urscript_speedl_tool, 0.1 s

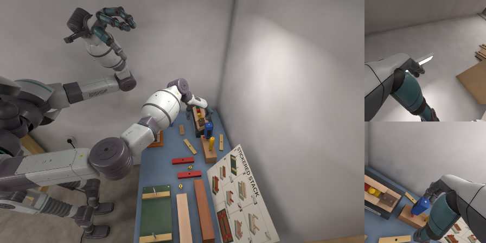R 84 677 728, -1 100 -1, 100 1 9, 90, tips 21 2 153, 33 113 154, 10 113 154. L -205 207 610, 75 54 -38, -42 83 36, 119, tips 21 14 152, 30 -130 154, 6 -130 154. Base. Camera 962, -1 70 71, 100 1 0

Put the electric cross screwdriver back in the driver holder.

halt
